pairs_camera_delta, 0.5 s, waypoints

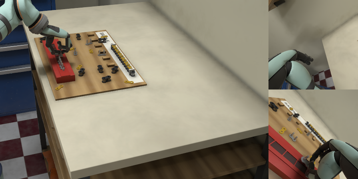R -233 -112 1189, 4 84 54, 96 -18 21, 0, tips 15 31 90, 17 44 92, 6 38 54. L -426 -565 1331, -4 84 53, -73 34 -60, 81, tips 13 10 103, 18 -89 104, 3 -90 105. Camera 1426, 4 -84 -54

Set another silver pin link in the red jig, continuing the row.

R: position x=-8 y=+4 z=+0 rotation rx=-0.1 ry=-0.3 rz=+0.0 thumb thumb_x=+1 thumb_y=+3 thumb_z=-2 index index_x=+0 index_y=-3 index_z=-2 middle middle_x=+0 middle_y=+0 middle_z=+0 | L: position x=+1 y=+0 z=+0 rotation rx=+0.0 ry=+0.1 rz=-0.1
